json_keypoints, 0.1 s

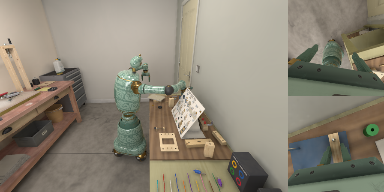R 676 -278 67, 39 -18 -90, -40 -92 1, 29. L 337 332 162, -1 0 -100, 64 -77 -1, 110. Base. Camera -129 -1492 765, 21 89 -41, 97 -25 -5
{"right": {"points": [628.7, -256.7, 174.9, 685.3, -255.6, 66.3, 665.9, -300.6, 66.8]}, "left": {"points": [339.0, 332.2, 282.2, 379.1, 281.8, 161.9, 295.5, 381.4, 162.6]}, "base": [0.0, 0.0, 0.000]}

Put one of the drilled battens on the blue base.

{"right": {"points": [629.1, -256.7, 163.2, 680.1, -268.8, 54.8, 672.1, -287.3, 55.0]}, "left": {"points": [338.7, 332.0, 282.3, 378.9, 281.7, 162.0, 295.3, 381.2, 162.7]}, "base": [0.1, 0.0, 0.000]}
